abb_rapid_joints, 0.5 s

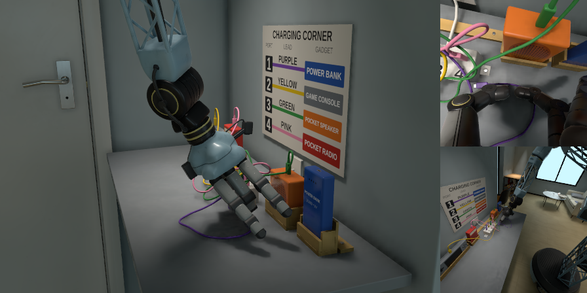R joints -19 61 13 105 43 -18 37, 721 352 33, 44 17 -88, 50 -86 8, 7, tips 0 -19 158, 30 125 157, 0 12 160, -30 123 159. Torso joints 634. Camera 773 -483 393, -12 96 -27, 99 11 -2
MoveAbsJ [-18.7,60.6,13.3,104.7,43.0,-18.0,36.6], vmax, fine, tool0;
g_MoveTo 7.0;
Set_thumb [0.0,-18.7,158.0];
Set_index [30.3,124.9,156.8];
Set_middle [0.0,11.7,159.9];
Set_ring [-30.3,123.0,158.6];
Set_torso [633.9];

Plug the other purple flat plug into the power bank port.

MoveAbsJ [-20.4,61.6,11.8,102.9,44.5,-17.6,35.9], vmax, fine, tool0;
g_MoveTo 0.0;
Set_thumb [0.0,-9.9,158.2];
Set_index [30.3,125.0,157.1];
Set_middle [0.0,7.2,159.9];
Set_ring [-30.3,125.1,156.5];
